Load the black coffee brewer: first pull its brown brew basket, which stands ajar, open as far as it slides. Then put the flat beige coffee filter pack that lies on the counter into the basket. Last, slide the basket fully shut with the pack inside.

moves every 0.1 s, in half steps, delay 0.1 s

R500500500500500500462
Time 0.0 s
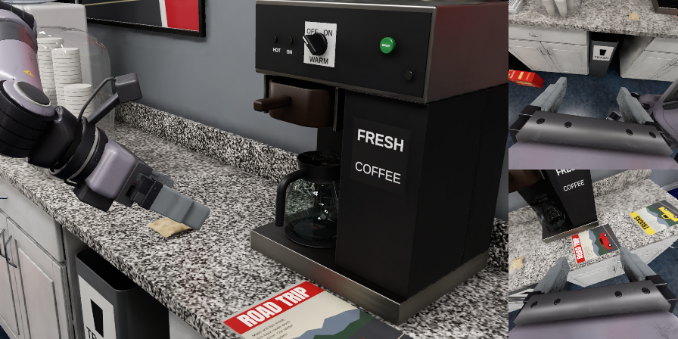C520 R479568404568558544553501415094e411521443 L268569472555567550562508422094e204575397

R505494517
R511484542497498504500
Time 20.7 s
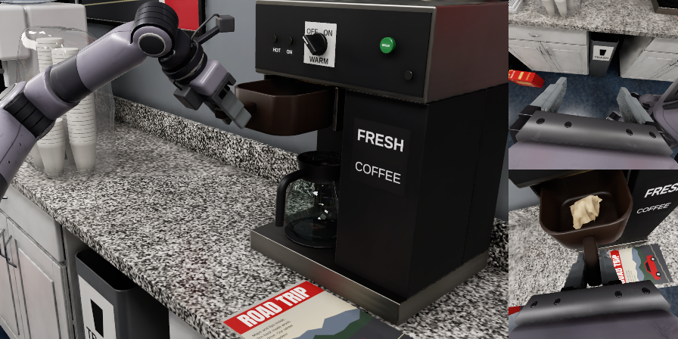C520 R495560476551572546567500426026e406555468 L268569472555567550562508422094e204575397

R570498567
R568498566
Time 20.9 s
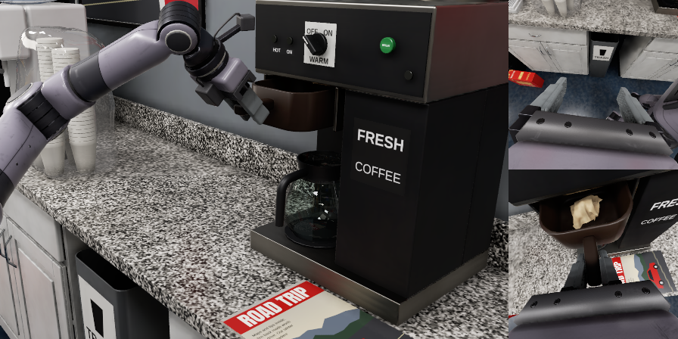C520 R502560483551572546567500426026e412555467 L268569472555567550562508422094e204575397

R556498554
R541498544502500498500
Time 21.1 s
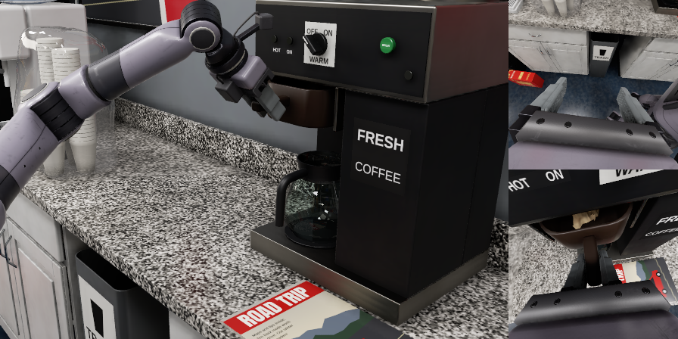C520 R510560489551573546567500426026e419554466 L268569472555567550562508422094e204575397

R524498528
R513498518
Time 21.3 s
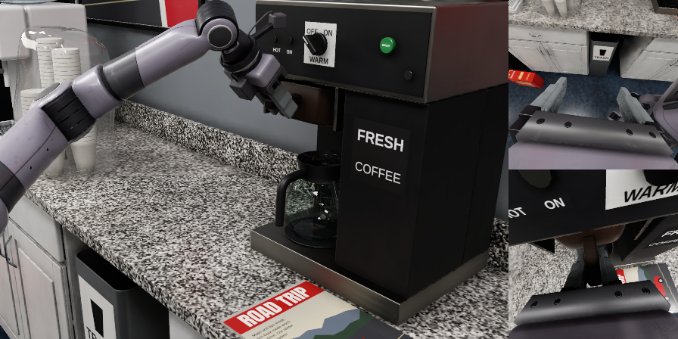C520 R514560493551573546567500426026e423554465 L268569472555567550562508422094e204575397

R508498514
R506498513
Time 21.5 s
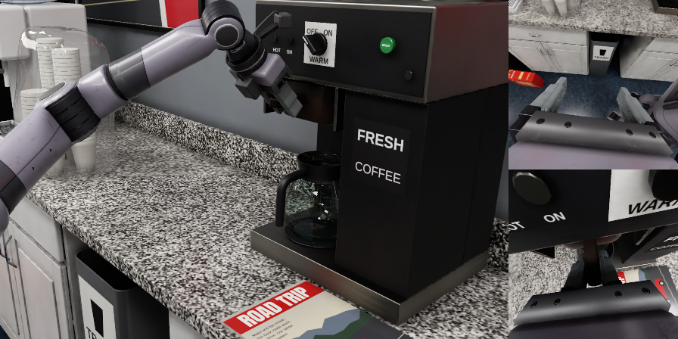C520 R516560495551573546567500426026e425554464 L268569472555567550562508422094e204575397

R506498513
hold
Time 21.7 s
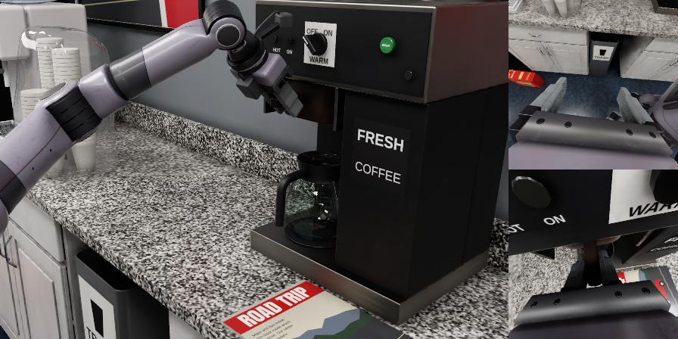C520 R516560495551573546567500426026e425554464 L268569471555567550562508422094e204575397

hold
R503498509
R499498506502500498530
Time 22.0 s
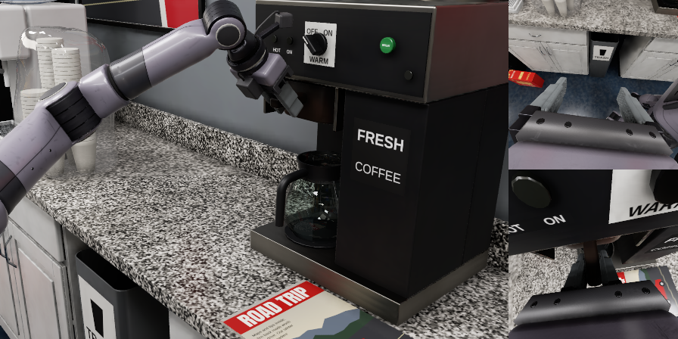C520 R516560495551573546567500426026e425554464 L268569471555567550562508422094e204575397

hold
hold
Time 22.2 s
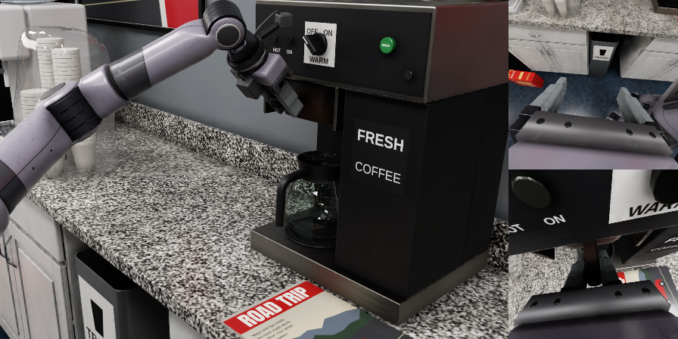C520 R516560495551573546567500426026e425554464 L268569472555567550562508422094e204575397

hold
hold
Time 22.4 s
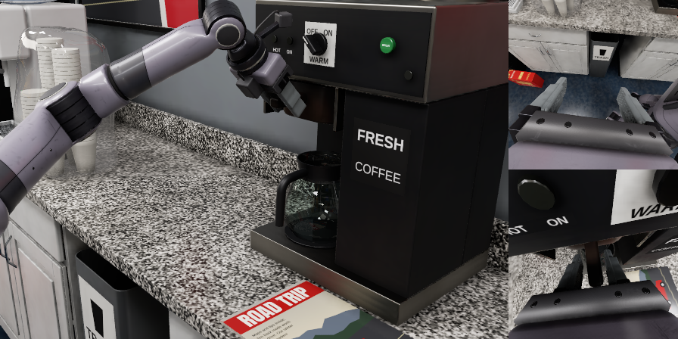C520 R516560496551572546567500426055e425554464 L268569472555567550562508422094e204575397

hold
R497498495
